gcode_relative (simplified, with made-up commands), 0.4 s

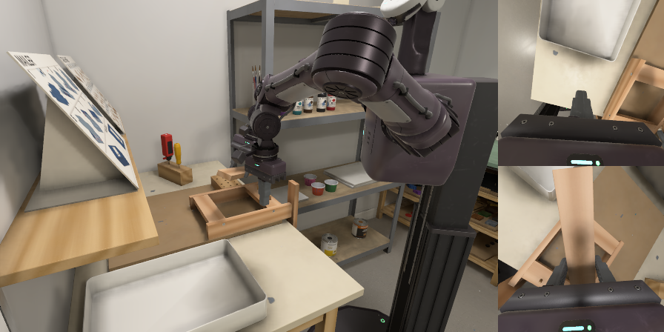R 540 -44 196, 30 26 -92, 95 -17 26, 50. L 407 197 217, 0 0 -100, 77 -64 0, 0. Base. Camera 294 861 574, 21 -91 -36, -97 -22 -1

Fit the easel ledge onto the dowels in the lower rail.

T1 G91 G1 X-10.8 Y-11.1 Z23.8 A15.7 B1.4 C-19.5 S39.7
T2 G91 G1 X-0.1 Y-0.3 Z0.1 A0.0 B0.0 C0.0 S0.3
